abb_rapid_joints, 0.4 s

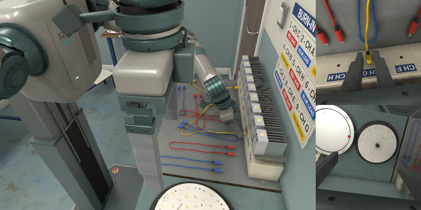R joints -22 132 31 121 -55 73 -135, 462 -331 474, 0 0 -100, 0 100 0, 128. L joints 58 29 -85 96 33 -73 74, 678 122 50, 47 0 -88, 1 100 0, 22. Torso joints 831. Base. Camera 521 -537 720, -22 75 -62, 97 21 -9
T_ROB_R: MoveAbsJ [-21.9,132.4,31.0,121.0,-54.6,72.8,-134.8], vmax, fine, tool0;
T_ROB_R: g_MoveTo 128.0;
T_ROB_L: MoveAbsJ [57.7,29.2,-85.0,96.2,33.3,-72.6,73.5], vmax, fine, tool0;
T_ROB_L: g_MoveTo 22.0;
Set_torso [831.0];
Set_base [0.0,0.0,0.0];

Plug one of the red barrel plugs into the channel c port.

T_ROB_L: MoveAbsJ [58.7,31.7,-84.4,101.9,34.5,-75.5,73.9], vmax, fine, tool0;
